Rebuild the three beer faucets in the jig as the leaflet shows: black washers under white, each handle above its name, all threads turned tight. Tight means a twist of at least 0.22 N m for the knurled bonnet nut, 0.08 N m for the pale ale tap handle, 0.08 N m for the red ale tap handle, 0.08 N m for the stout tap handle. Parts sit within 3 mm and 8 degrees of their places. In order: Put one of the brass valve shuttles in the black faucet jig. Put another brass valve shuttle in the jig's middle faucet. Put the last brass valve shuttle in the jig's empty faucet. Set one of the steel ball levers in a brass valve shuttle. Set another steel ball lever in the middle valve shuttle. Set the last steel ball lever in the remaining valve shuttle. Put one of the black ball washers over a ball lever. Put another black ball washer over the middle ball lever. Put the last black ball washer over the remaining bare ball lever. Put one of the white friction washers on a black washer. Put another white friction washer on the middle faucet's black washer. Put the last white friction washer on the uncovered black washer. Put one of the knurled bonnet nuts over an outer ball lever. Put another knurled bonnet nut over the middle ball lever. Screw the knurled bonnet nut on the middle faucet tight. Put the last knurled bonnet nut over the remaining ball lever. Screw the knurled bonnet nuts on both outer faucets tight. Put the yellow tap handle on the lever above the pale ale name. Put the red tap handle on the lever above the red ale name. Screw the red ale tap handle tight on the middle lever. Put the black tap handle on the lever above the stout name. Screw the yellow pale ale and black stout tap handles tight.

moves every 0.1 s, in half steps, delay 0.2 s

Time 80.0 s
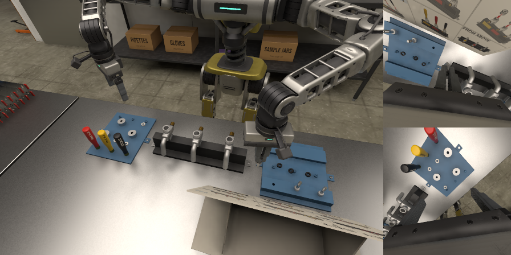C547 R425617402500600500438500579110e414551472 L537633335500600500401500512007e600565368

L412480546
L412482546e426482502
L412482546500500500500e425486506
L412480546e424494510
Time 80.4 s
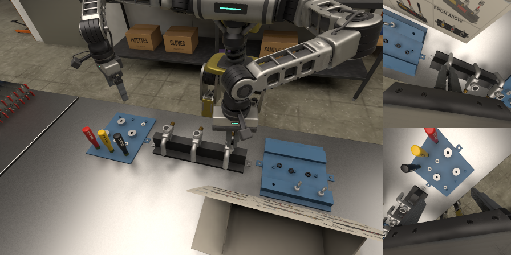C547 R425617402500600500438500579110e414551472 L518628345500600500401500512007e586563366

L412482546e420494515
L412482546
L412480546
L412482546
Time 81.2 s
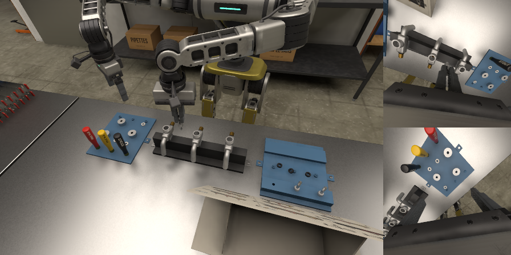C547 R425617402500600500438500579110e414551472 L479620365500600500401500512007e551560376

L476522511
L491518501
hold
R500500500 L500500500
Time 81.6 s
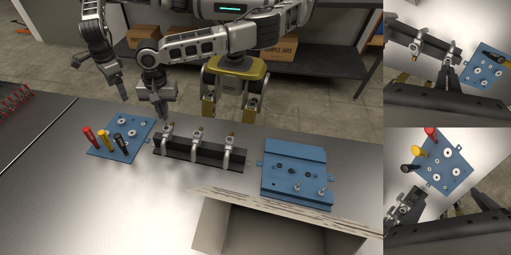C547 R425617402500600500438500579110e414551472 L468623371500600500401500512007e539563383

hold
hold
hold
hold
L500508500
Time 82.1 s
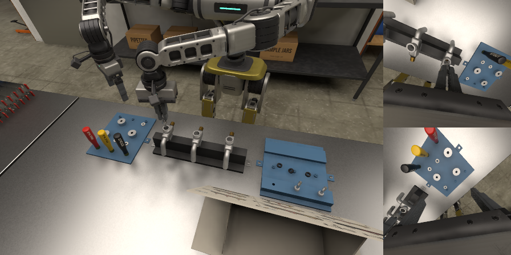C547 R425617402500600500438500579110e414551472 L468624371500600500401500512007e539563383

L500516500
L502524501
L502528501
L500532500
L497532501
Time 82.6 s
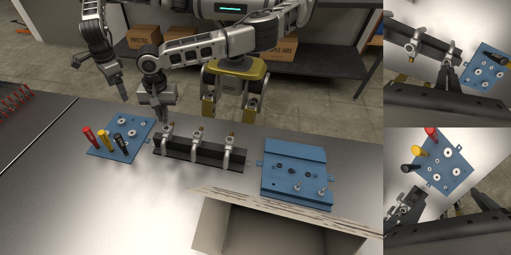C547 R425617402500600500438500579110e414551472 L468626371500600500401500512007e539565383

L499526502
L500518500
L501510498
hold
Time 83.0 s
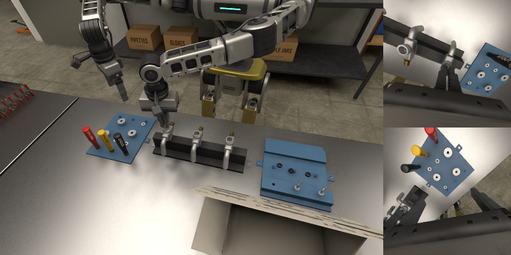C547 R425617402500600500438500579110e414551472 L468633371500600500401500512007e538568383

hold
L500500500500500500511
hold
hold
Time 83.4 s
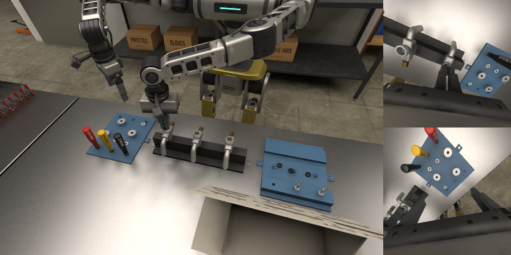C547 R425617402500600500438500579110e414551472 L468634371500600500401500512007e538569383

L500500500
L500498500
L500482500
L503462499
L512440495
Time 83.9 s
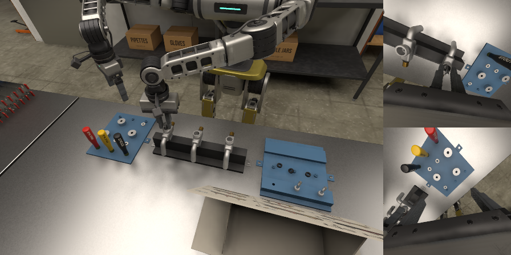C547 R425617402500600500438500579110e414551472 L468634371500600500401500512018e538569383

L524424489500500500504
L549430475
L572448464
L586472458
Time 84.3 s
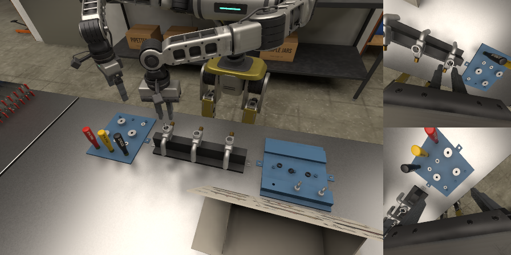C547 R425617402500600500438500579110e414551472 L472620369500600500401500512022e542562381

L591490457
L591504455e585488470
L592514453e583496475
L593520455
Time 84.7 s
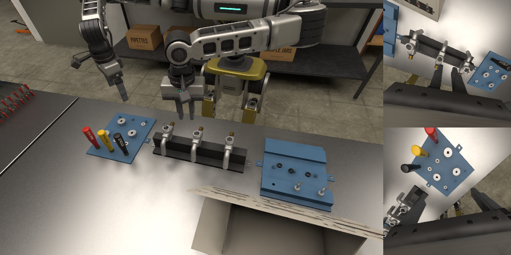C547 R425617402500600500438500579110e414551472 L490615360499600500401500512022e560557372

L591524455
L591526455
L591528457
L589530456
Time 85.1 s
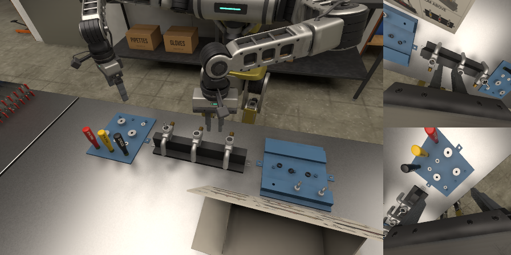C547 R425617402500600500438500579110e414551472 L510619350500600500401500512022e578558368

L589530454
L589530454
L589530456e562508511
L589528456
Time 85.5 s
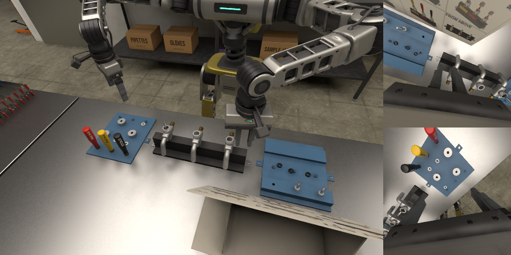C547 R425617402500600500438500579110e414551472 L530626340500600500401500512022e595561367

L589528456
L589530456
L589532456
L581538460
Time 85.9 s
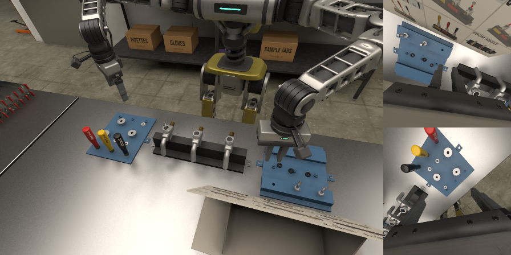C547 R425617402500600500438500579110e414551472 L547631332500600500401500512022e608564370

L569544465
L545542476
L523534488
L508520496
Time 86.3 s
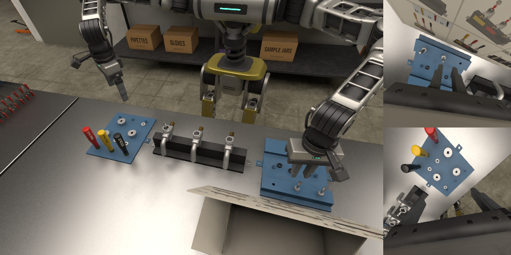C547 R425617402500600500438500579110e414551472 L566641323500600500401500512022e615569372

hold
hold
L500498500
hold
hold
